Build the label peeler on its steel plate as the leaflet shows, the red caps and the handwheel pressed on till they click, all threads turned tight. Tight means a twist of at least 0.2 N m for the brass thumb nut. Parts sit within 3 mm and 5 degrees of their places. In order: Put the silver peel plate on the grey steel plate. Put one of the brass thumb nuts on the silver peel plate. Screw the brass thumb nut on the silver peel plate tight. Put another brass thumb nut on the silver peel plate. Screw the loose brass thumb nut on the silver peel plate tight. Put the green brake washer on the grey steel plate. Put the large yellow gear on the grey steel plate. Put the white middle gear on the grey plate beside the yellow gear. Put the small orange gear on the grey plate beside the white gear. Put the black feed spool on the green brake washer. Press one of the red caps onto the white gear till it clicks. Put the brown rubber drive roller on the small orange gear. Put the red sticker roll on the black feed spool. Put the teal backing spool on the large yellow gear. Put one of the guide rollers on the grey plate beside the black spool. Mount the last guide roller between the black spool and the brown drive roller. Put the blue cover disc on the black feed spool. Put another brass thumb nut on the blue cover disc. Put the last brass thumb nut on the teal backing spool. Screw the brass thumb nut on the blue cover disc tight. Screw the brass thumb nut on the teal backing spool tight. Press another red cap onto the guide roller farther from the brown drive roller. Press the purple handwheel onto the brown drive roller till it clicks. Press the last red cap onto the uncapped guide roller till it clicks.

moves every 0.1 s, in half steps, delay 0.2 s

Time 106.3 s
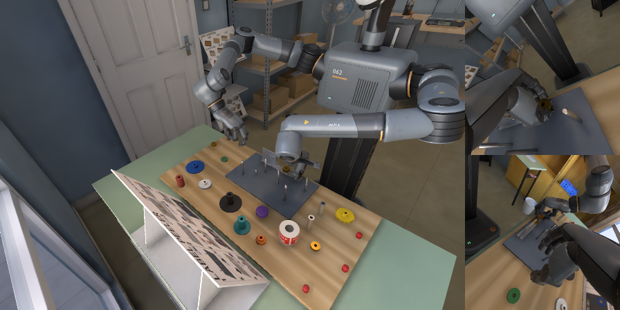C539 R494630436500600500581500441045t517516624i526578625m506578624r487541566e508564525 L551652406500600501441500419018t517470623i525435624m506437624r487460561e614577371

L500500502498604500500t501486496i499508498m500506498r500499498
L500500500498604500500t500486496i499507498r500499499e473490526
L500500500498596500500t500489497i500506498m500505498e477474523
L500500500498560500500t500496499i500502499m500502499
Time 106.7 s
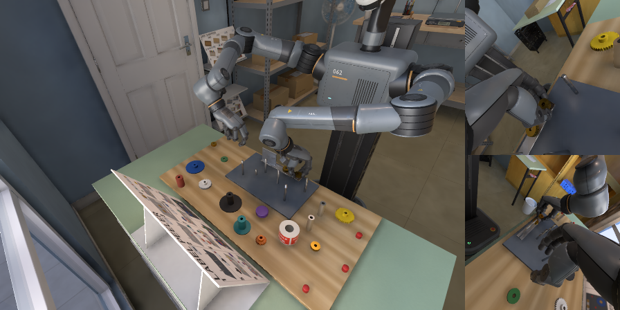C539 R494630436500600500581500442045t517516624i526578625m506578624r487541566e508564525 L551652406500600501402500482018t518471623i525435624m506437624r487459558e604578378

L500500500498524500500t500501500i500499500m500500499r500501501
Lt500501500i500499500m500499500
L500500500500492500500t500502500i500498500m500498500
L502500500500456500500t500502500i500498500m500498500e502500498
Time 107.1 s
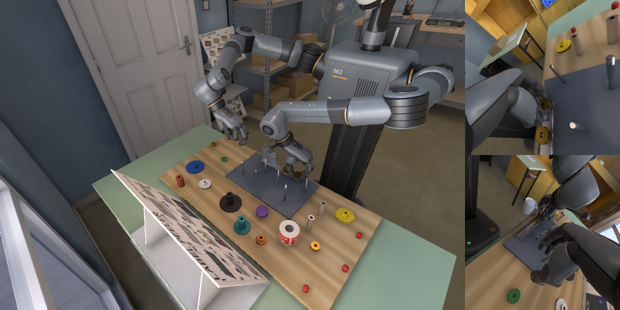C539 R494630436500600500581500441045t517516624i526578625m506578624r487541566e508564525 L551652406500600500404500529020t518471623i525434624m506436624r487458557e601574381

L502500498500418500500t500504500i500496500m500496500
L500498498500400500500t500504500i500497500
L502500498502398500500i500499500m500497500r500500502e528504472
L502500498502398500500m500498500r500501505
